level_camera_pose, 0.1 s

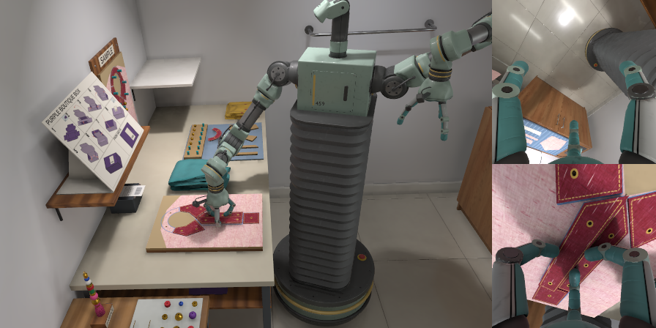R -160 1040 1196, 0 100 1, 3 -1 100, 39, tips 0 -32 134, 22 13 132, -21 13 132. L 538 592 1088, 0 100 0, -94 0 34, 142, tips 0 82 147, 71 -41 147, -71 -41 147. Base. Camera 1073, -3 55 84, 100 5 0
R460760549500600501503499600039t500500500i500500500m500500500 L635648522500600500406500534142t500500500i500500500m500500500 B500500500

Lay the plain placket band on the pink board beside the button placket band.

R460761549500600500503500600024t500504498i498498498m502498499
